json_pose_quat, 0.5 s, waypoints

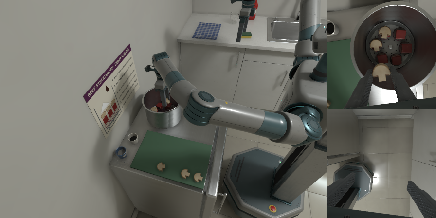R 451 -356 342, 0 0 -100, 0 -100 0, 128. L 692 220 192, -1 0 -100, 16 -99 0, 43. Base. Camera 283 869 939, 38 -57 -73, -88 -47 -9
{"right": {"position": [0.451, -0.356, 0.342], "rotation": [0.000, -1.000, 0.001, 0.001], "gripper": 0.128}, "left": {"position": [0.692, 0.220, 0.192], "rotation": [0.000, -0.997, -0.082, 0.006], "gripper": 0.043}, "base": [0.000, 0.000, 0.000]}

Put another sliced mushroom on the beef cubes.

{"right": {"position": [0.450, -0.355, 0.343]}, "left": {"position": [0.694, 0.214, 0.136], "rotation": [-0.002, -0.997, -0.082, 0.001], "gripper": 0.042}, "base": [0.000, 0.000, -0.001]}
